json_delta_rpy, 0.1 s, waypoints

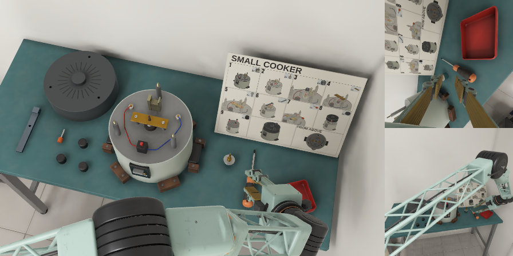R 643 -751 848, 56 37 -74, -76 -15 -64, 42. Base. Camera 168 -679 2141, 43 10 -90, 24 -97 0

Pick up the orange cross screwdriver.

{"arm": {"position": {"x": -8.1, "y": 0.0, "z": -5.8}, "rotation": {"roll": 22.8, "pitch": -1.7, "yaw": -20.6}}}
